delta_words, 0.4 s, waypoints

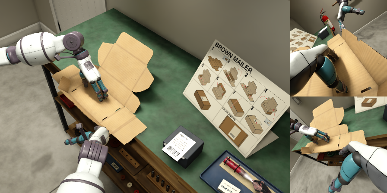R -254 971 688, -69 58 43, 68 34 65, 119, tips 22 -14 151, 30 128 154, 6 130 155. L -254 1004 974, 2 100 0, -70 2 72, 106, tips 21 5 153, 30 -121 155, 6 -121 155. Base. Camera 1866, -1 73 68, 100 1 0

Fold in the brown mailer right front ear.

R right 1 down 1 away 1 tipaway 0t500500500i500503499m500500500 L left 1 down 9 near 1 tipaway 1 tipleft 2 open 1t500499500i500500500m500498500 B500500500
